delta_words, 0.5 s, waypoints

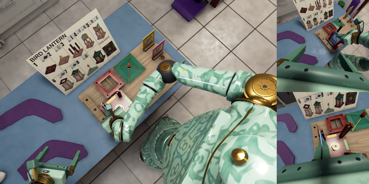R -145 892 106, -42 78 46, 74 0 67, 2. L -283 721 -67, 7 78 63, 99 0 -12, 110. Base. Camera 1938, 0 98 22, 100 0 0

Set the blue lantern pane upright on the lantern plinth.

R down 15 near 1 close 2 L right 0 B500500501
